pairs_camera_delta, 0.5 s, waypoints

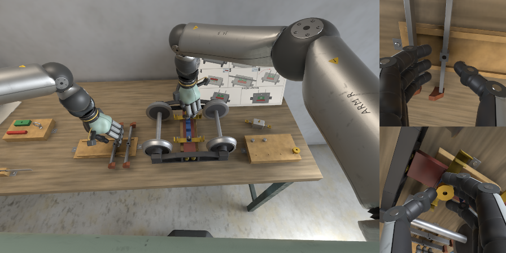R -10 -62 734, -1 58 81, 61 65 -45, 21, tips 0 -17 144, 23 8 144, 0 22 147, -23 10 144. L -310 52 719, 12 58 81, -99 11 7, 32, tips 0 25 145, 23 -24 146, 0 -24 147, -23 -24 146. Base. Head 1 54. Camera 678, 0 -58 -81

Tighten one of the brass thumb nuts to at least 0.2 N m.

R: position x=+2 y=+1 z=+1 rotation rx=-0.6 ry=+38.2 rz=+54.2 grip=-15 thumb thumb_x=+0 thumb_y=+12 thumb_z=-5 index index_x=+0 index_y=-2 index_z=+0 middle middle_x=+0 middle_y=-13 middle_z=-4 ring ring_x=+0 ring_y=+0 ring_z=+0 | L: position x=+0 y=+0 z=+0 grip=+1 thumb thumb_x=+0 thumb_y=+0 thumb_z=+0 index index_x=+0 index_y=+0 index_z=+0 middle middle_x=+0 middle_y=+0 middle_z=+0 ring ring_x=+0 ring_y=+0 ring_z=+0 | base forward=+0 left=+0 turn_left=+0.0 | head pan=+0.1 tilt=+0.0
